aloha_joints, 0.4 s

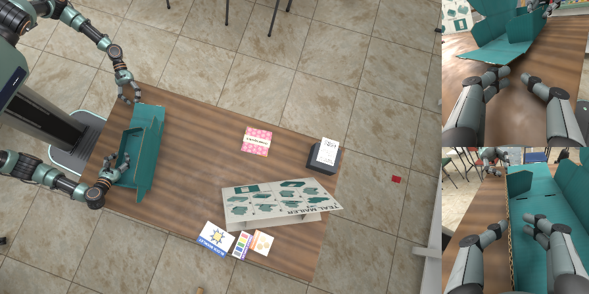R joints 23 -5 72 55 -102 0, 499 -2 57, -18 84 -51, 98 20 -2, 24, tips 0 -21 145, 12 20 146, -12 20 147. L joints -34 42 106 124 -32 -23, 399 257 26, 66 -67 -33, -75 -63 -22, 17, tips 0 18 145, 12 -17 146, -12 -17 146. Torso joints 710. Base. Camera 1028 -61 1327, -11 22 -97, 90 43 -1
[-0.593, 0.729, 1.845, 2.168, -0.562, -0.410, 0.14, 0.000, 0.018, 0.145, 0.012, -0.017, 0.146, -0.012, -0.017, 0.146, 0.408, -0.086, 1.252, 0.963, -1.777, 0.006, 0.19, 0.000, -0.021, 0.145, 0.012, 0.020, 0.146, -0.012, 0.020, 0.147, 0.710, 0.000, 0.000, 0.000]

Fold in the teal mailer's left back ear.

[-0.776, 0.990, 1.959, 2.687, -0.424, -0.767, 0.14, 0.000, 0.018, 0.145, 0.012, -0.017, 0.147, -0.012, -0.017, 0.146, 0.408, -0.086, 1.238, 0.960, -1.770, -0.007, 0.11, 0.000, -0.016, 0.145, 0.012, 0.014, 0.146, -0.012, 0.014, 0.147, 0.710, 0.000, 0.000, -0.001]
